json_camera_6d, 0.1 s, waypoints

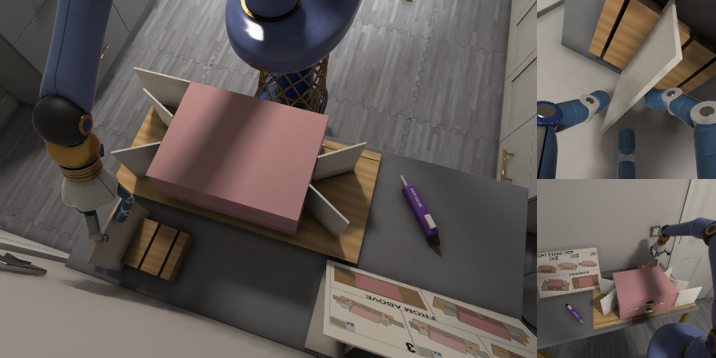R -322 88 667, -11 69 72, 94 31 -16, 41, tips 0 -27 147, 25 14 146, -25 15 146. Base. Camera 807, -4 -36 -93
{"arm": {"position": [-0.322, 0.088, 0.667], "rotation": [0.327, -0.657, 0.679, 0.939, 0.307, -0.155], "gripper": 0.041, "thumb": [0.000, -0.027, 0.147], "index": [0.025, 0.014, 0.146], "middle": [-0.025, 0.015, 0.146]}, "base": [0.000, 0.000, 0.000]}

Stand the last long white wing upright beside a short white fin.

{"arm": {"position": [-0.321, 0.097, 0.690], "rotation": [0.328, -0.657, 0.679, 0.939, 0.307, -0.156], "gripper": 0.024, "thumb": [0.000, -0.017, 0.147], "index": [0.018, 0.010, 0.146], "middle": [-0.019, 0.012, 0.146]}, "base": [0.000, 0.000, 0.000]}
